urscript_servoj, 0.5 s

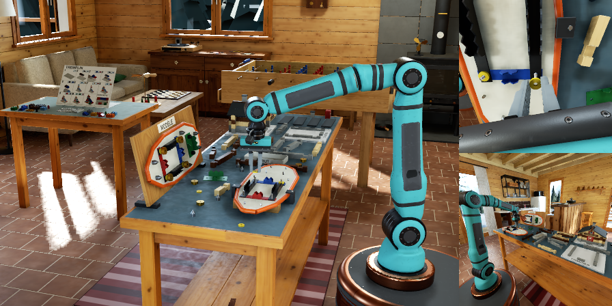R joints 5 0 108 0 72 97, 638 -49 88, 0 0 -100, 98 -20 0, 19. Base. Camera 965 1904 735, -11 -95 -28, -99 12 0
servoj([0.0854, -0.0083, 1.8830, 0.0018, 1.2651, 1.6871])
rq_move(212)
set_base([0.000, 0.000, 0.0000])

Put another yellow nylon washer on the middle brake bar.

servoj([0.0851, 0.0010, 1.9204, 0.0016, 1.2169, 1.6875])
rq_move(226)
set_base([0.000, 0.000, -0.0001])
